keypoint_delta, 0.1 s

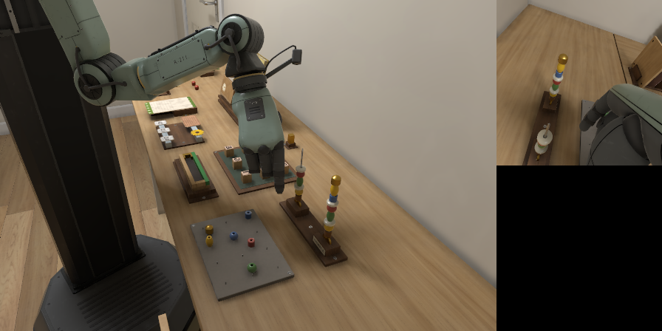R 56 406 621, 20 96 20, 4 19 -98, 50, tips 19 10 149, 20 106 150, 8 53 89, -13 48 80. Camera 528, 0 54 84, 100 0 0

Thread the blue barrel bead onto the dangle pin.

R472509508524502474514493498t500510500i500490500m500500500r500500500
